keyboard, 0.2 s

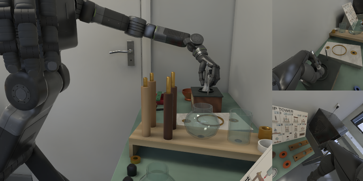R -110 28 278, 0 100 0, 36 0 -93, 96, tips 15 -12 123, 21 106 124, 4 106 125, -13 107 122, -28 104 102. L 305 250 1008, -23 92 -31, -72 6 69, 17, tips 15 -32 124, 24 -64 126, 6 -64 125, -10 -43 56, -22 -42 51. Base. Camera 377, -1 26 96, 100 3 0

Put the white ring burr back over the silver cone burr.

L> r1 z7 thumb 0 1 0 index 0 -1 0 middle 0 -2 0 ring 0 1 3 little 0 1 4
